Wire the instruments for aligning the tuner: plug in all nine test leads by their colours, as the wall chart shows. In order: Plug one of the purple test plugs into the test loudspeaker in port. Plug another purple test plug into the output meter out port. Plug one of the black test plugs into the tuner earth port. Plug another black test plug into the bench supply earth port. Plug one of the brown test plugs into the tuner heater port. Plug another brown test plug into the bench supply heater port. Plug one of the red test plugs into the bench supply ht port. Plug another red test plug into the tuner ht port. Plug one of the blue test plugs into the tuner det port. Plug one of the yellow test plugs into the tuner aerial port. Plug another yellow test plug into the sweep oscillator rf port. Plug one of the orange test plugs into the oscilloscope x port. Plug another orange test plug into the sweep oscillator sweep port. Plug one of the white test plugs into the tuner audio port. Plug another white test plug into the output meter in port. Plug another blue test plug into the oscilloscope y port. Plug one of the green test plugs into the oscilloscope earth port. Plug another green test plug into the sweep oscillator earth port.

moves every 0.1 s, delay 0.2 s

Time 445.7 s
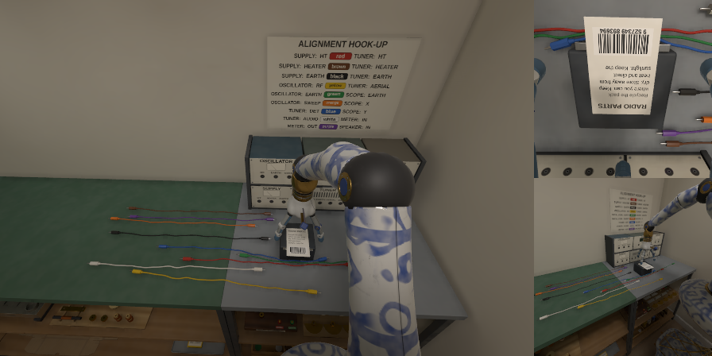C539 R532663381500600500415500553142t500418647i571541647m429541647e542557312 E501539

R498484489500514500500t500511500i490494500m510494500
R496480484500520501500t500510499i491495499m509495499
R493480480500524500500t500507500i491495500m509495500
R489484477500525500500t500506500i490495500m510494500
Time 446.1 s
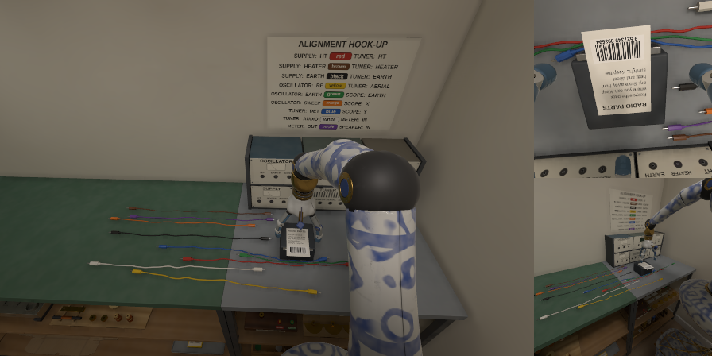C539 R531657376500600500428500569123t500430647i560534647m440535647e541552307 E501539

R486488476500525500500t500505500i490494500m510494500
R484491475499526500500t500506500i490494500m510494500
R483492474499526500500t500507500i490494500m510494500
R482493474499525500500t500508500i490494500m510494500
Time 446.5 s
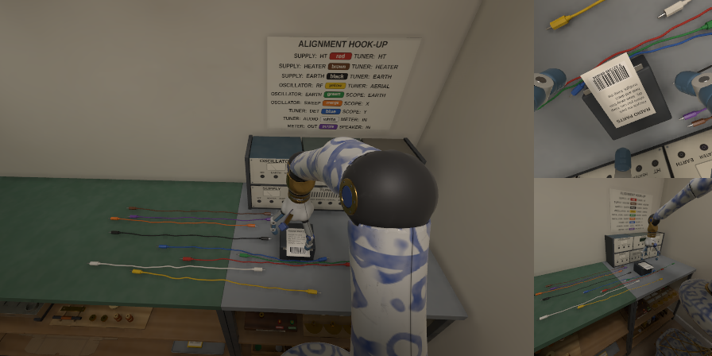C539 R525651366500600501459500591101t500438647i549528647m451528647e537546297 E501539

R483493474500525501500t500508499i490494496m510494496
R484493475500524501500t500509500i490494492m510494492
R485493478499522500500t500509500i489494488m511494488
R488495483499517500500t500510499i489494490m511494490
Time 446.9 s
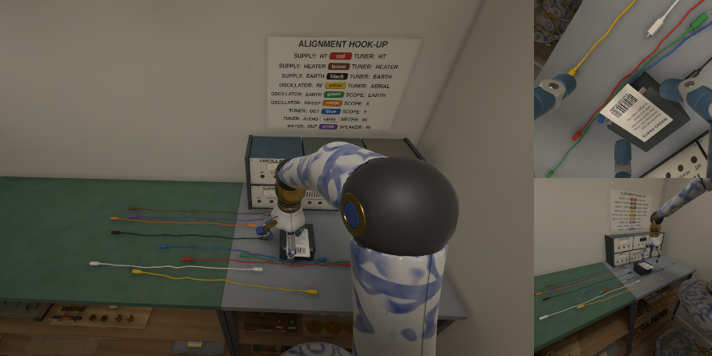C539 R518648355500600501496499600074t500448646i536520643m464520643e535542287 E501539

R493497489499511500500t500511493i490494493m510494493
R497498495t500512489i491495497m509495497
Rt500512488i492495499m508495499
Rt500511492i495497500m505497500
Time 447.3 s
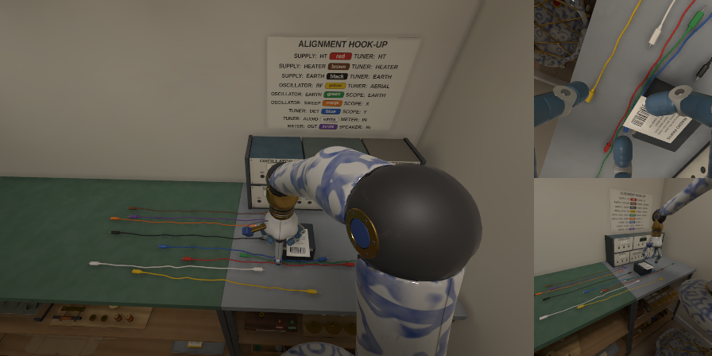C539 R514647350501600500514500599046t500462640i523513633m477513633e534541283 E501539

Rt500508496i495498500m505498500
Rt500506499i495498500m505498500 B501501500
Rt500505500i496498500 B507506498
Rt500505500 B517514496
